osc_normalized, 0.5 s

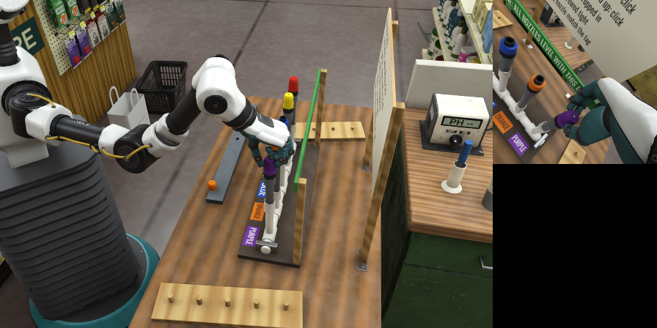R 472 -667 291, 0 0 -100, 93 -36 0, 21, tips 15 26 125, 24 63 125, 6 63 126, -10 40 66, -22 40 59. Base. Camera 89 -1279 906, 35 67 -65, 87 -49 -3

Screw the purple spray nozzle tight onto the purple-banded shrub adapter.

[-0.002, 0.001, -0.001, 0.005, 0.003, -0.428, 0.96, 0.022, 0.214, -0.084, -0.015, -0.073, -0.031, -0.003, -0.093, -0.040, 0.000, 0.000, -0.033, 0.006, 0.000, -0.022, 0.000, 0.000, 0.000]
